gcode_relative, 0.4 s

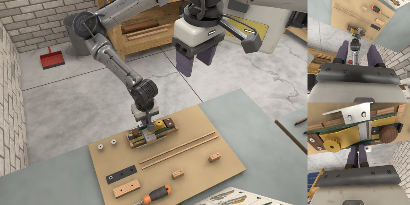R 375 -182 76, 0 -1 -100, 83 -56 0, 7. L 439 -1 502, 0 0 -100, 93 -36 0, 52. Base. Camera 807 115 808, -56 -33 -76, -52 86 0

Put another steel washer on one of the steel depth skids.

T1 G91 G1 X0.3 Y0.3 Z-0.3 A0.0 B0.0 C0.0 S4.3
